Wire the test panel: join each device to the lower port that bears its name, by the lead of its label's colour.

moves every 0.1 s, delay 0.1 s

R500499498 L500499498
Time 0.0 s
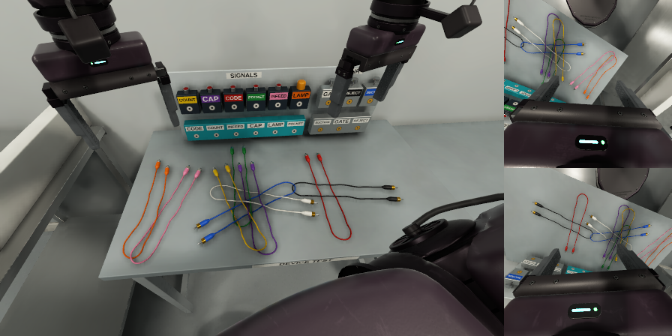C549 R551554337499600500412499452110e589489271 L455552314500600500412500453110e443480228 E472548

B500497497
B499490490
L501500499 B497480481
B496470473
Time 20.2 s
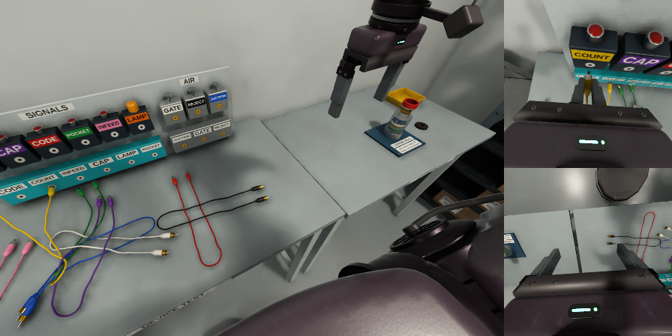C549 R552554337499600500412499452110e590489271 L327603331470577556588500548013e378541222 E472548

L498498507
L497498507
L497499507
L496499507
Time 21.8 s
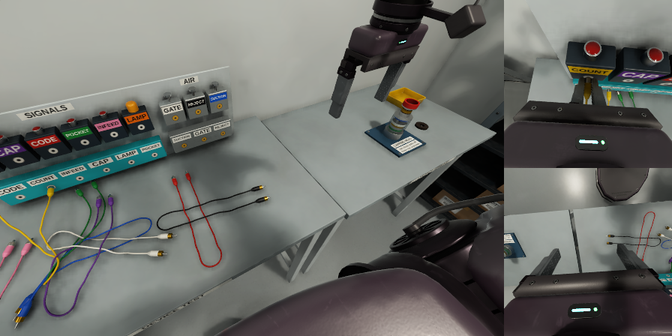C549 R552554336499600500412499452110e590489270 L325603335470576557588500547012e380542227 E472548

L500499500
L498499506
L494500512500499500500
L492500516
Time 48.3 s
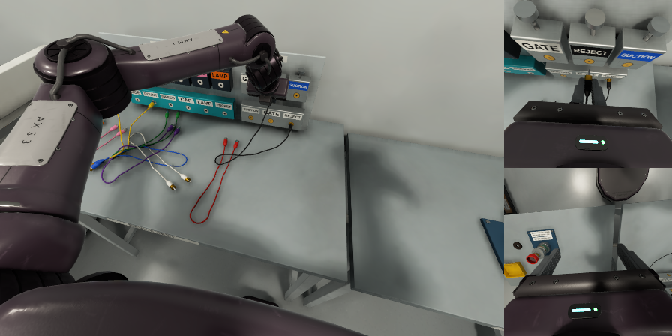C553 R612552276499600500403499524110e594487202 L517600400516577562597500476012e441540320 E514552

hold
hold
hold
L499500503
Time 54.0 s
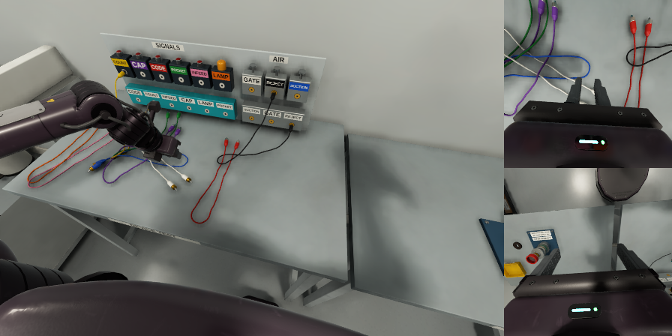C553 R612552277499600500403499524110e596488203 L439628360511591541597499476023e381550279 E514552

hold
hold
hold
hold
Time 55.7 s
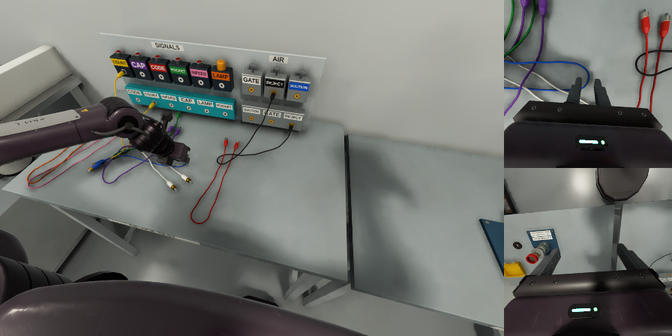C553 R612552277499600500403499523110e595488202 L442640366510591541597500476023e385552287 E514552

L501510504
L501506502
hold
hold
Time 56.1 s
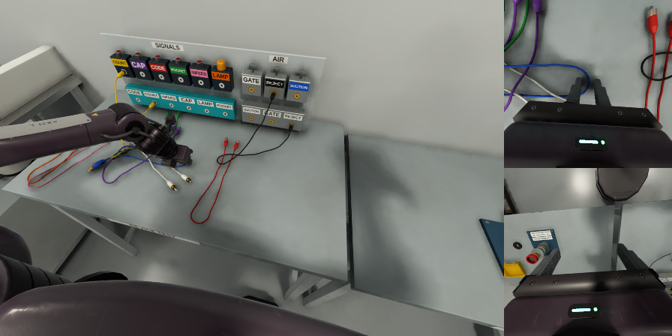C553 R612552276499600500403499524110e595488202 L442644368510591541597500476023e386553289 E514552

L500500499500500500477
hold
hold
hold
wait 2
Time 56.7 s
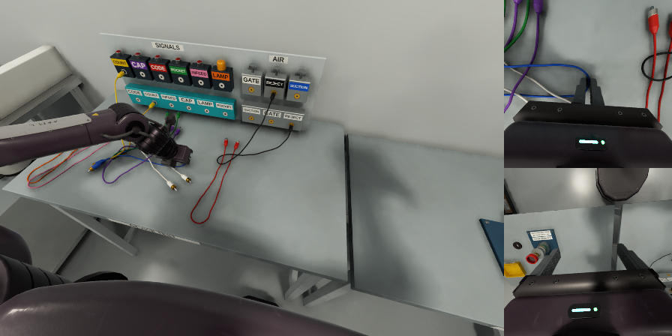C553 R612552277499600500403499524110e595488202 L442644368510591541597500477001e386553289 E514552

hold
hold
hold
hold
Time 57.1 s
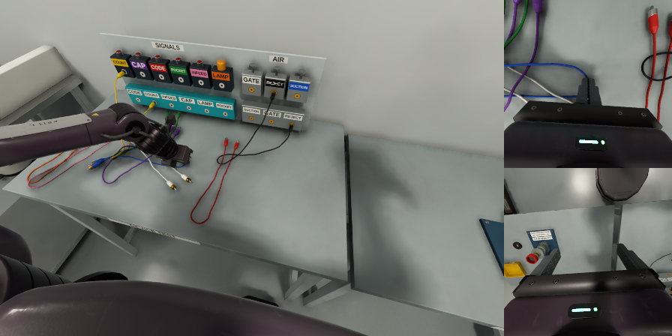C553 R612552277499600500403499524110e595488202 L442644368510591541597500477001e386553289 E514552

L509492496
L518483493
L522477492
L523476490
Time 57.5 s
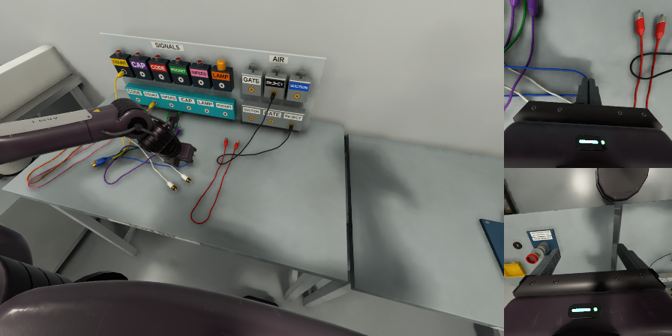C553 R612552277499600500403499524110e595488202 L447639366510591541597500476001e387552290 E514552

L523474490500501500500
L522473491
L521471492501501500500
L520470492501502500500
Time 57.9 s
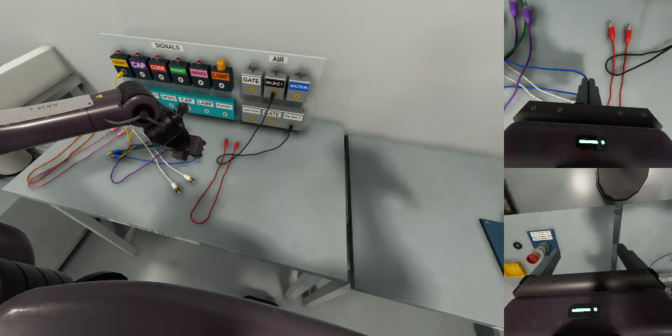C553 R612552276499600500403499524110e595488202 L457628362511591541597500475001e389550293 E514552

L519466493501503500500
L518463493501504500500e507486507
L515462493501504500500
L514461494501504499500
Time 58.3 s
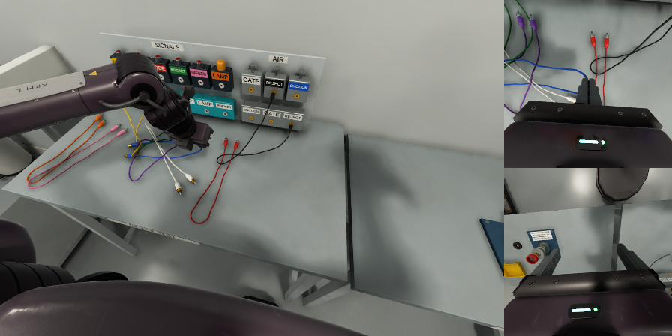C553 R612552276499600500403499524110e595488202 L465610359513590543595500470001e391544296 E514552

L512461494502505499500
L511460494502506499500
L510458494502508498500e502484498
L509456494503510498500e497482493
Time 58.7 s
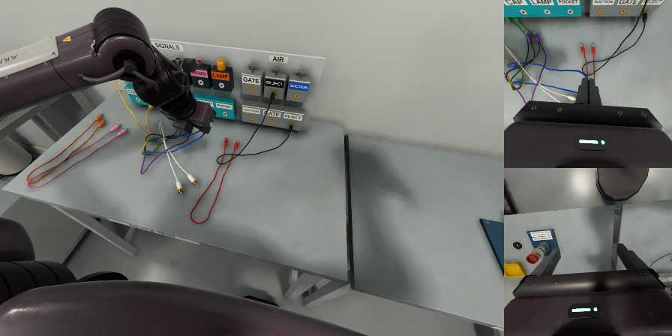C553 R612552276499600500403499524110e595488202 L471592357519588544592499461001e392538295 E514552

L507453494504512497500e495483489
L506451493504513496500e494482486
L504450493505514496500e493485485
L503450494505515496500e494491488
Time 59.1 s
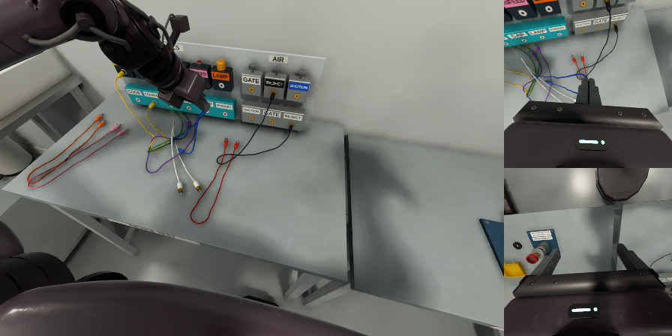C553 R612552276499600500403499524110e595488202 L473574355530584544584498446001e390532291 E514552

L503451494505516496500e496495492
L503450494505516496500e498493494
L503451494505515496500e500488493
L504454494505514496500e502486494
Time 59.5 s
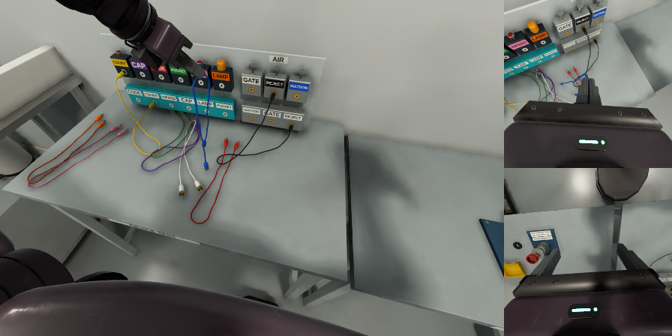C553 R612552277499600500403499523110e595488202 L475549352548578541566499425001e388527285 E514552

L503462494504511497500e503487496
L502473496502508498500e502489497
L501486498
hold
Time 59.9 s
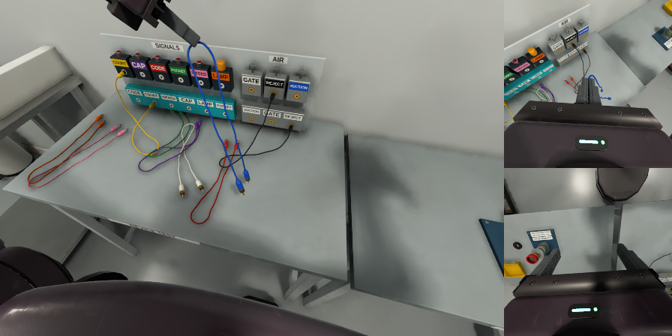C553 R612553277499600500403499524110e595488202 L476537351555575537556500417001e388523284 E514552

hold
hold
hold
hold
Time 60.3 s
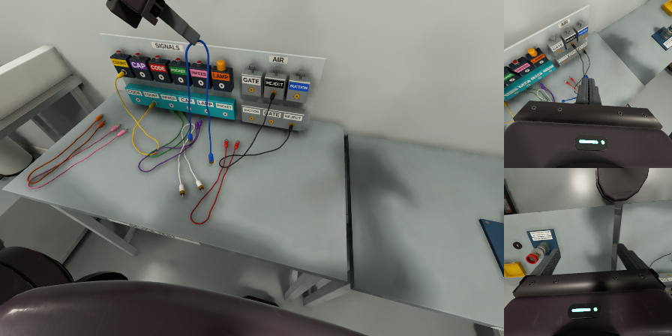C553 R612553277499600500403499523110e595488202 L476537351555575537556500417001e388523283 E514552

L499499498
L499500498
hold
hold
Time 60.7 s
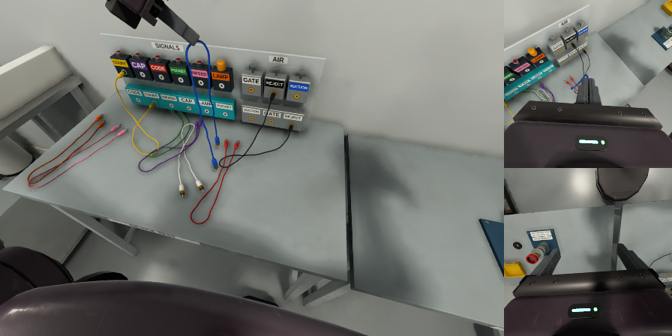C553 R612553277499600500403499524110e595488202 L475538351555575538557500418001e388523283 E514552

hold
hold
hold
hold
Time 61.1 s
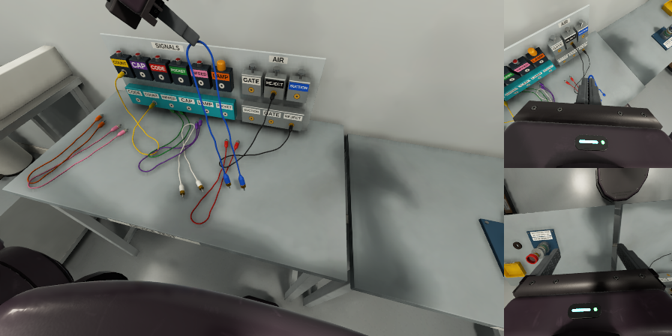C553 R612553277499600500403499524110e595488202 L475538351555575537557500418001e388523283 E514552

hold
hold
hold
hold
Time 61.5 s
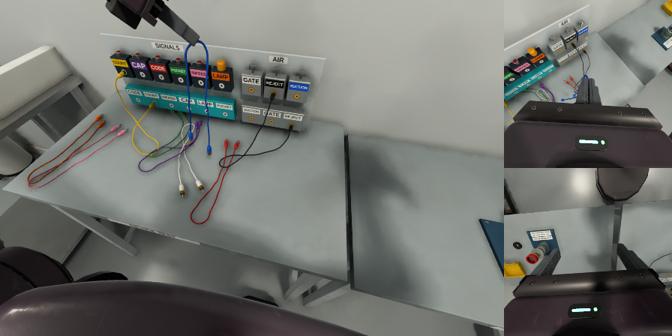C553 R612553277499600500403499524110e595488202 L475538351555575537557500418001e388523283 E514552

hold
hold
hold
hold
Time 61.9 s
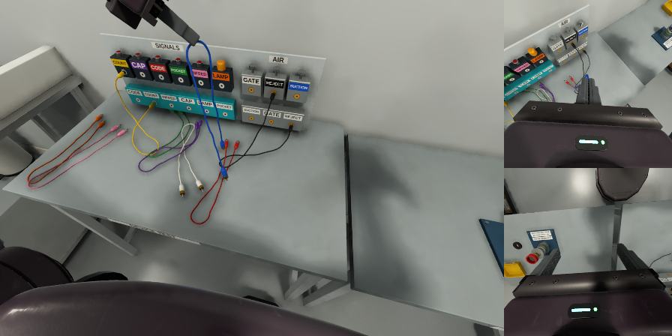C553 R612553277499600500403499524110e595488202 L475538351555575537557500418001e388523283 E514552

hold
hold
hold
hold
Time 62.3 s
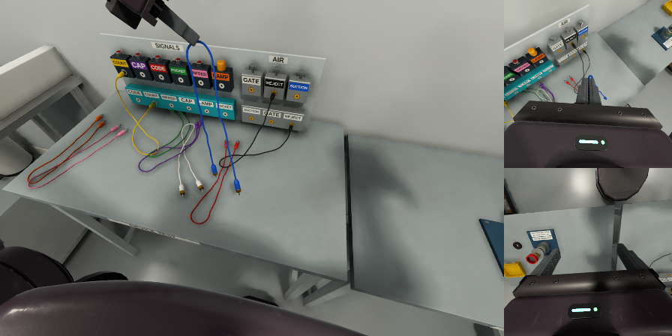C553 R612553277499600500403499524110e595488202 L475538351555575537557500418001e388523283 E514552

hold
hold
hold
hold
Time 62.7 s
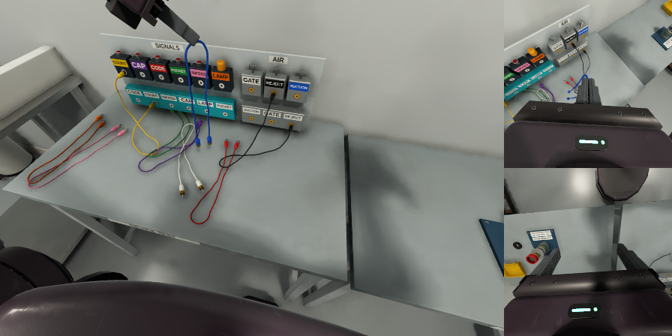C553 R612553277499600500403499524110e595488202 L475538351555575537557500418001e388523283 E514552

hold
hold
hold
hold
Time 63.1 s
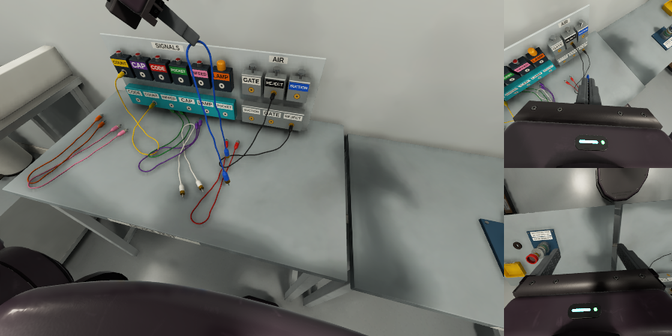C553 R612553277499600500403499524110e595488202 L475538351555575538557500418001e388523283 E514552

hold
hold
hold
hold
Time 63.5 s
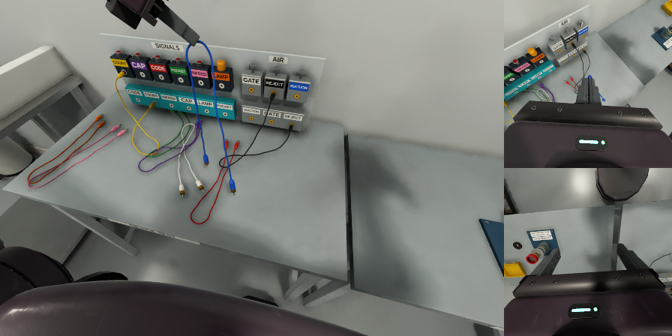C553 R612553277499600500403499524110e595488202 L475538351555575537557500418001e388523283 E514552

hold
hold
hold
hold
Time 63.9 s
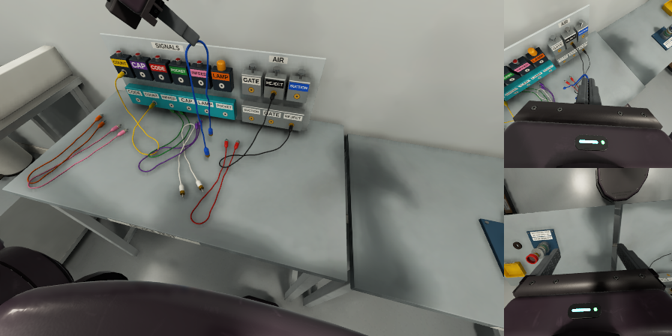C553 R612553277499600500403499524110e595488202 L475538351555575538557500418001e388523283 E514552

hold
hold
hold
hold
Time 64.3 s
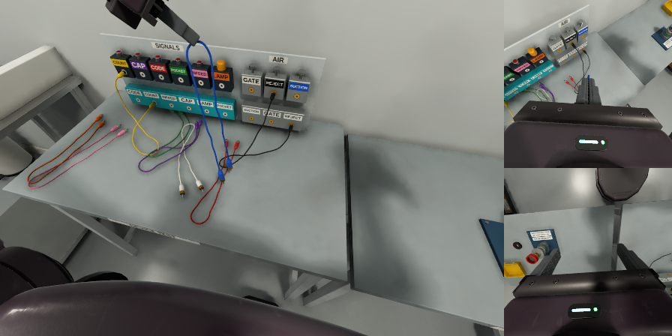C553 R612553277499600500403499524110e595488202 L475538351555575537557500418001e388523283 E514552

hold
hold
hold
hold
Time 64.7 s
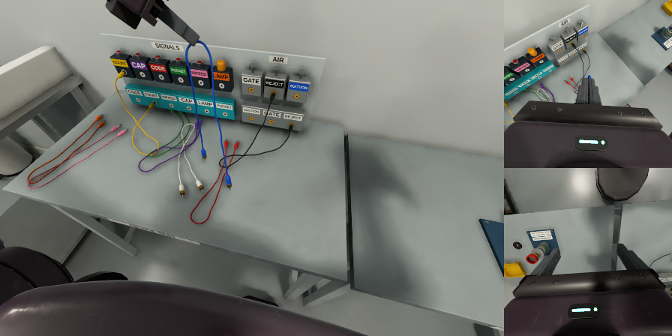C553 R612553277499600500403499524110e595488202 L475538351555575537557500418001e388523283 E514552

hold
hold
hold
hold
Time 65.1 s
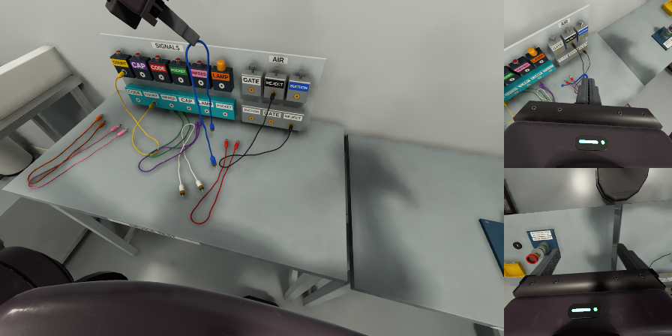C553 R612553277499600500403499524110e595488202 L475538351555575538557500418001e388523283 E514552

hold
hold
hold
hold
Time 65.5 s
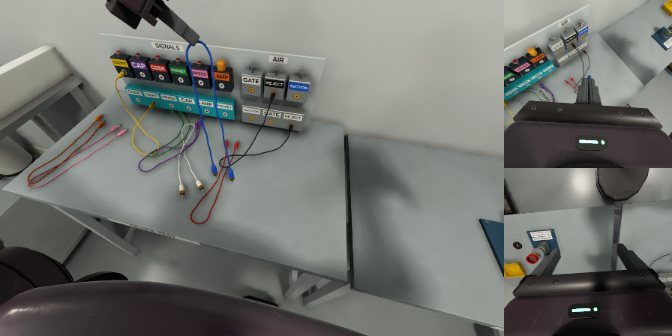C553 R612553277499600500403499524110e595488202 L475538351555575537557500418001e388523283 E514552

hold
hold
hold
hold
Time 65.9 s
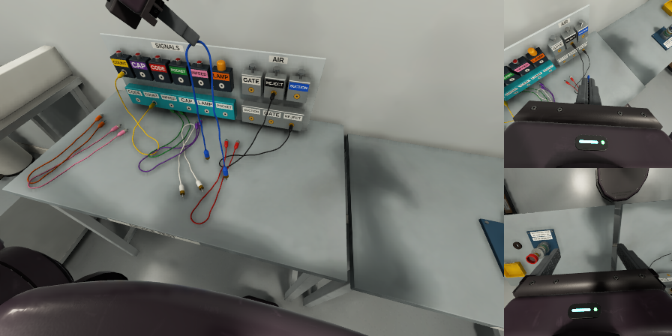C553 R612553277499600500403499524110e595488202 L475538351555575537557500418001e388523283 E514552

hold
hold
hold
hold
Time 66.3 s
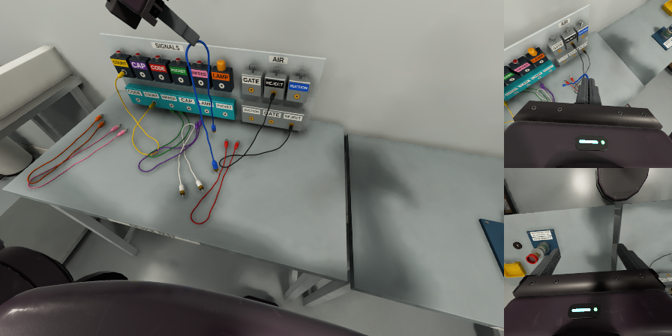C553 R612553277499600500403499524110e595488202 L475538351555575538557500418001e388523283 E514552

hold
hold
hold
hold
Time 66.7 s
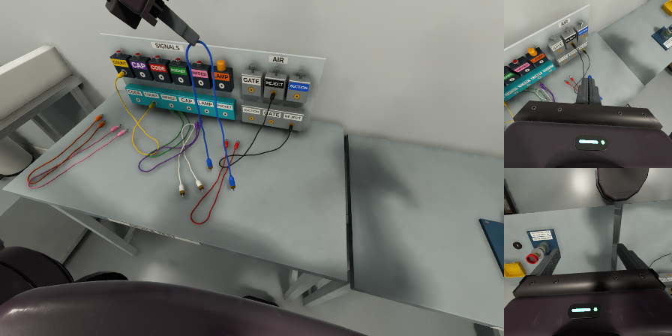C553 R612553277499600500403499524110e595488202 L475538351555575537557500418001e388523283 E514552

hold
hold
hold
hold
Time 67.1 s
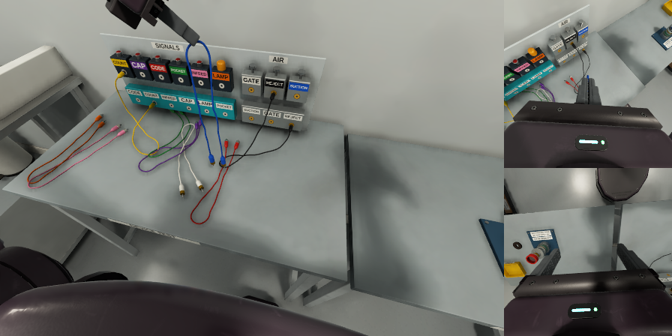C553 R612553277499600500403499524110e595488202 L475538351555575537557500418001e388523283 E514552

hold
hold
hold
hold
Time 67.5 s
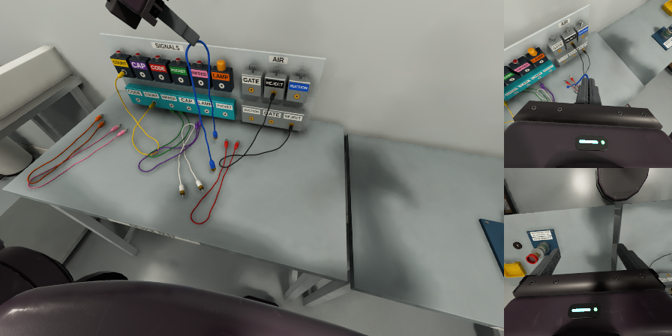C553 R612553277499600500403499524110e595488202 L475538351555575538557500418001e388523283 E514552

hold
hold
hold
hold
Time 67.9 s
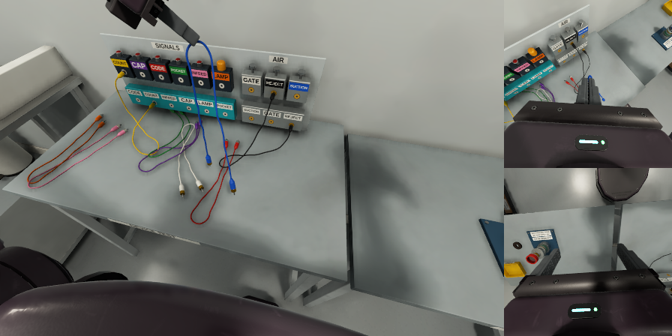C553 R612553277499600500403499524110e595488202 L475538351555575537557500418001e388523283 E514552

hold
L506499495501502500500
L513499492501504500500
L517499490500505500500
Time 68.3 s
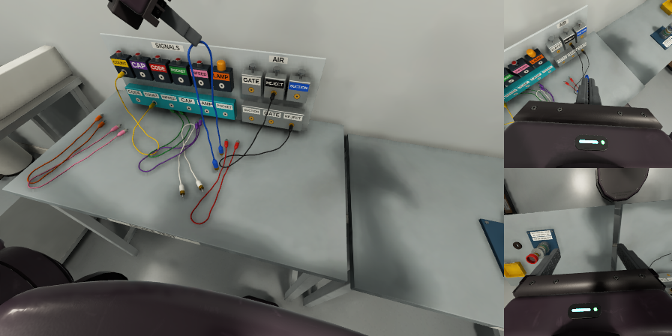C553 R612553277499600500403499524110e596488202 L478538350556574536554500416001e389523284 E514552

L520499489500506500500
L523498488500507500500
L526498486500508500500
L530499485500508500500
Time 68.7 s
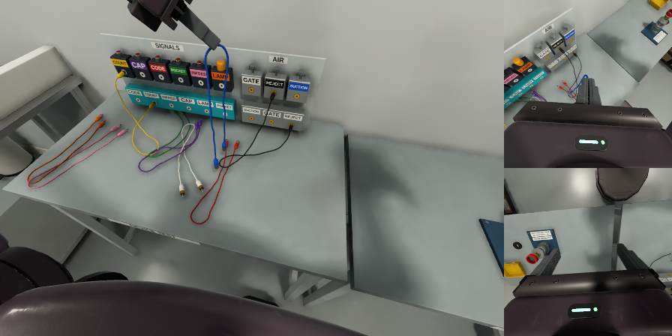C553 R612553277499600500403499524110e595488202 L487537346559575531546500411001e391521286 E514552

L533498484500509501500e515487509
L537498485500511501500e519485511
L541499488500511500500e523486515
L542500492499511500500e527486517
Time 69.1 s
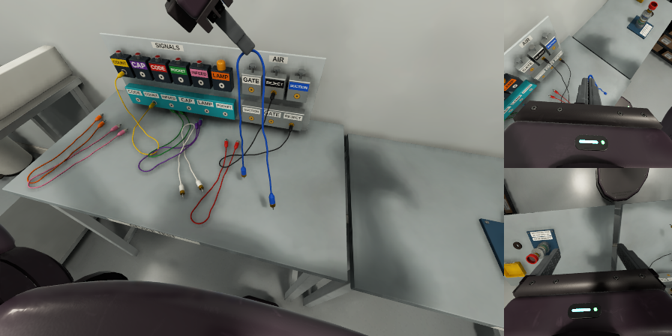C553 R612553277499600500403499524110e595488202 L505537339562576521531501405001e400514292 E514552

L542500497500512501500
L541500502500511501500
L539501507500510500500
L537501512500509500500
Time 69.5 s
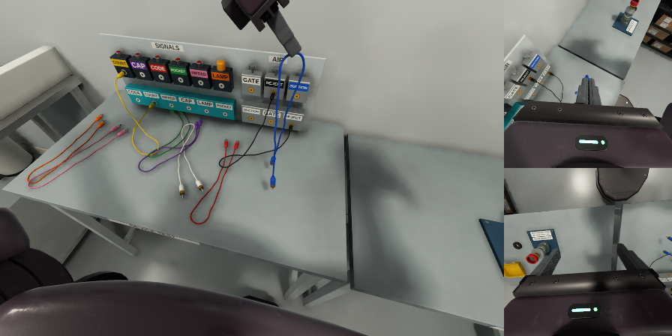C553 R612553277499600500403499523110e595488202 L523538340563577509514500401001e415509300 E514552

L535501516500509500500
L533502521500508500500
L530502525501506500500
L526503526501505501500
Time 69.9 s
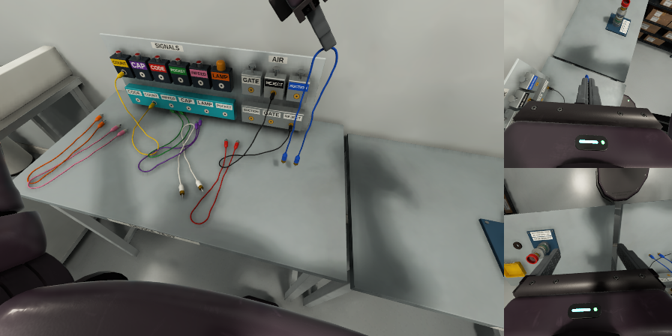C553 R612553276499600500403499524110e595488202 L539539350563578501502500400001e433506305 E514552

L522502526500505501500
L518501525500503500500
L515501523501502500500
L511501520501502500500
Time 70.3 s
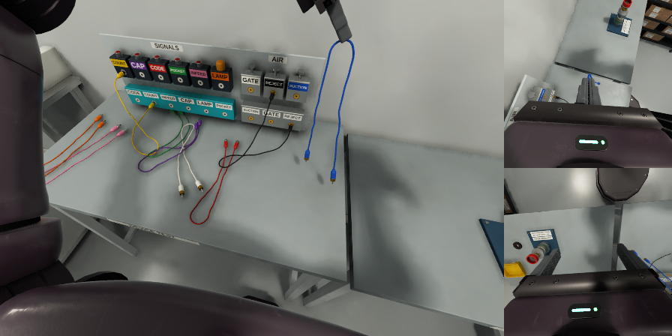C553 R612553276499600500403499524110e595488202 L548540361562579497496500400001e451505306 E514552

L509501516500502500500
L507501512
L505500508501501500500
L501499504
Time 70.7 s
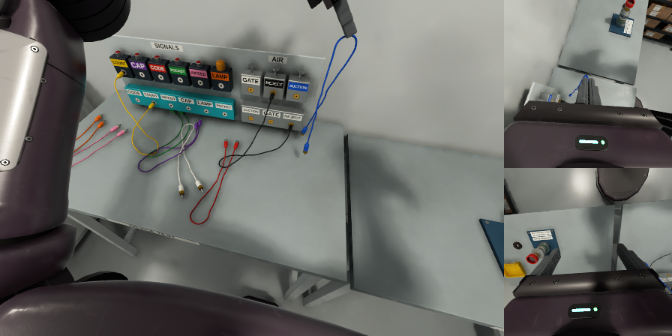C553 R611553276499600500403499524110e595488202 L552541367561579496493500400001e462506305 E514552

L499499500
hold
hold
hold
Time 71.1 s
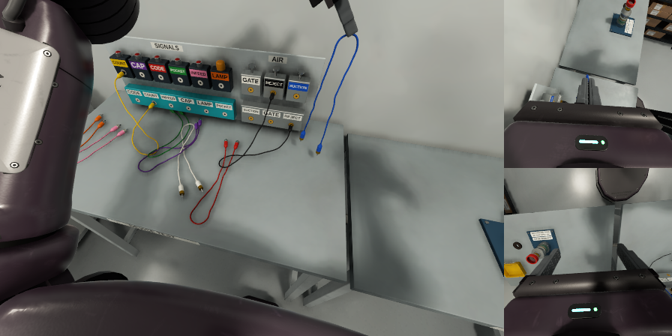C553 R611553276499600500403499524110e595488202 L552541368561579496493501400001e463507305 E514552

hold
hold
L497500499
hold
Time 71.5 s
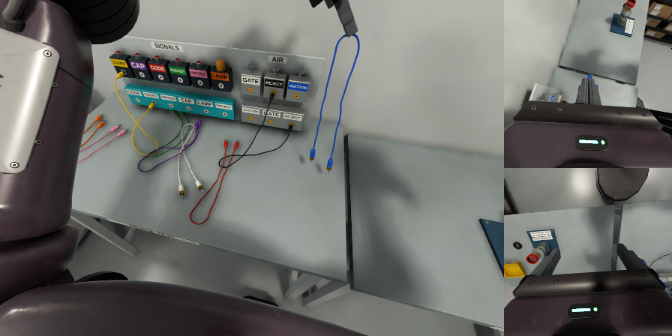C553 R611553276499600500403499524110e595488202 L552541368561579496493501400001e463507305 E514552

L497499498
L498499498
hold
hold
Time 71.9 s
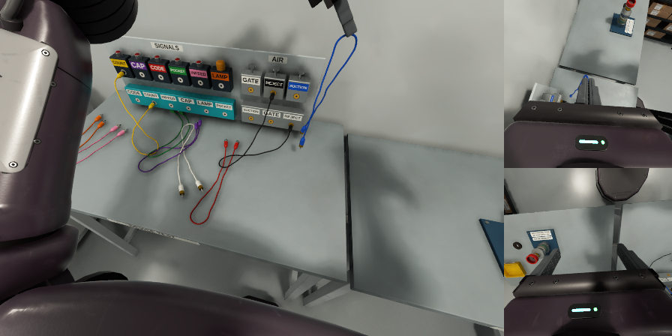C553 R611553276499600500403499524110e595488202 L552541368561579496493501400001e462506305 E514552

hold
L498511498500501500500
L497522495499503500500
L494526484499503500500
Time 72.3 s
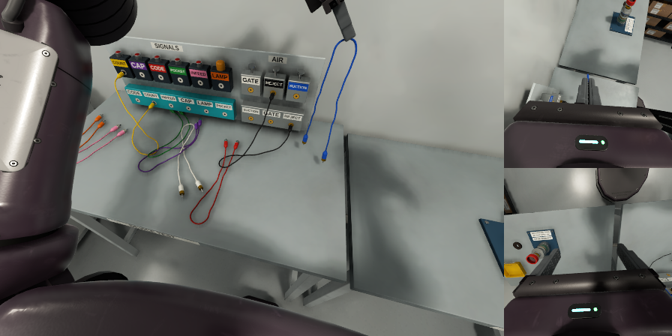C553 R611553276499600500403499524110e595488202 L552546367561579494491500400001e460508307 E514552

L491525472500503501500
L488521461501502502500
L488519455501502503500
L488520453500502503500
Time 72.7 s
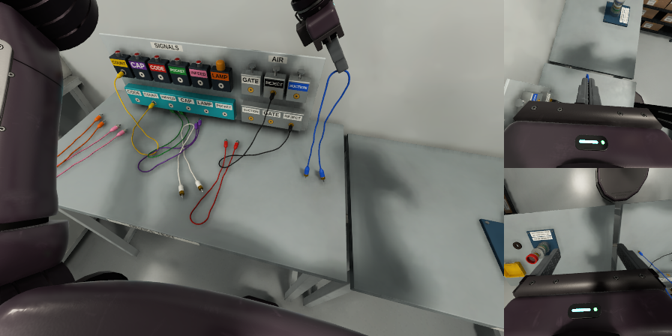C553 R611553276499600500403499523110e595488201 L548556352559581493488501401001e444510310 E514552

L488522454500502503500
L488523457500502503500
L488525458500502503500
L489528459500501503500
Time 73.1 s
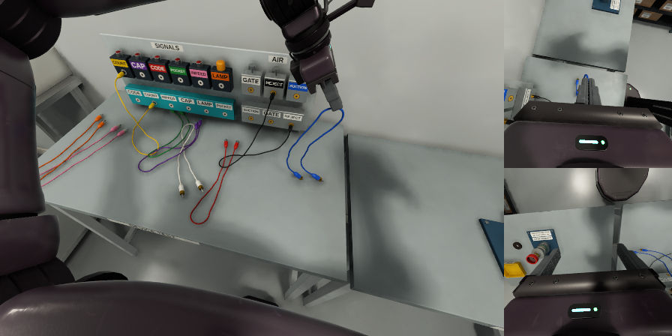C553 R612553276499600500403499524110e595488202 L543567333555583492485500401001e433514311 E514552

L489530460500501503500
L490532462500501503500e492508502
L490534465500500503500e495508502
L490536467500500503500e497510504
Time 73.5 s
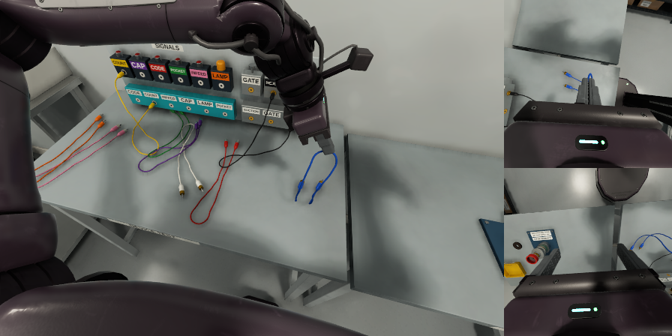C553 R612553276499600500403499524110e595488202 L539581317551586492485500401001e429518312 E514552

L491536467500501503500e501510505
L491538468500500503500
L491539470500500503500
L492539472
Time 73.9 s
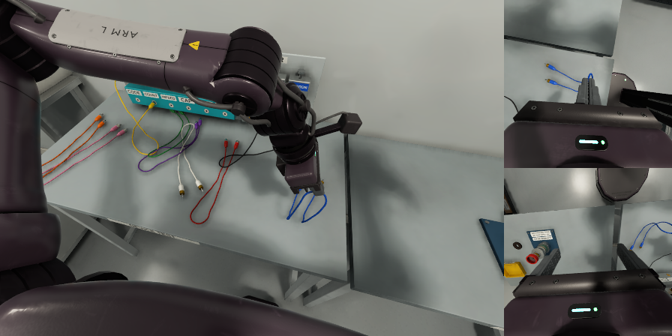C553 R612552276499600500403499524110e595488202 L536598303547588492485500401001e430523314 E514552

L493540475501500502500
L494540479501500502500
L495539482e514517507
L495540485500500501500e513517507
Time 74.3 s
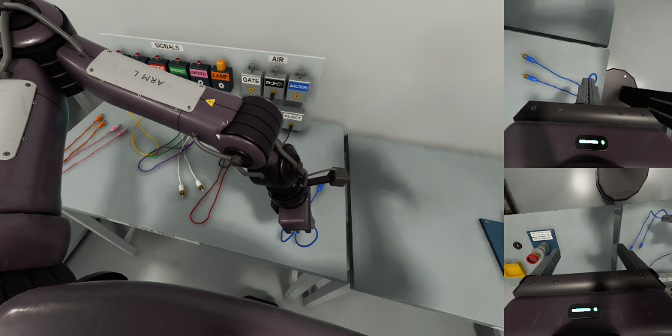C553 R612552277499600500403499524110e595488202 L534614294545589493484500401001e434528317 E514552

L495540487500500502500
L496540487
L497539488
L496532490500500501500
